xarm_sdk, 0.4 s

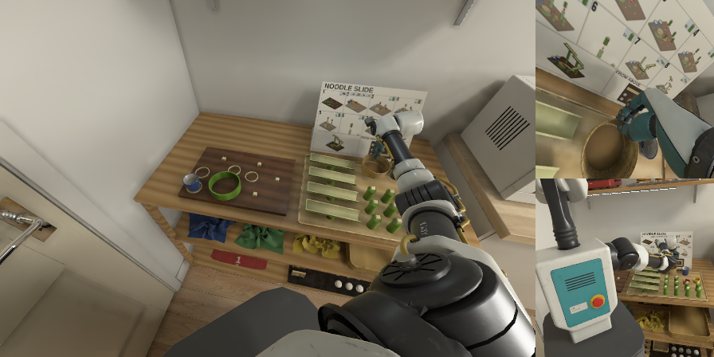R 410 -741 887, -7 8 -99, 63 -77 -10, 0, tips 15 40 124, 24 51 125, 6 53 124, -9 40 59, -21 40 54. Base. Head -29 47. Camera 77 -45 1450, 57 -32 -75, -48 -88 1
arm.set_servo_cartesian([410.5, -740.7, 886.8, -174.2, 0.3, 39.0])
arm.set_gripper_position(0)
arm.move_thumb(14.9, 39.5, 124.0)
arm.move_index(24.3, 50.9, 125.3)
arm.move_middle(5.6, 52.9, 124.3)
arm.move_ring(-9.4, 40.1, 58.8)
arm.move_little(-21.2, 40.1, 53.6)
base.move(0.0, 0.0, 0.0)
head.move(-28.6, 46.9)

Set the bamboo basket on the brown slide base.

arm.set_servo_cartesian([439.1, -653.1, 906.9, -173.7, 0.0, 32.7])
arm.move_thumb(16.9, 55.1, 118.5)
arm.move_index(21.4, 43.4, 121.8)
arm.move_middle(5.6, 47.5, 121.8)
arm.move_ring(-10.4, 41.6, 56.4)
arm.move_little(-21.3, 41.4, 51.1)
base.move(0.0, -0.3, 0.0)
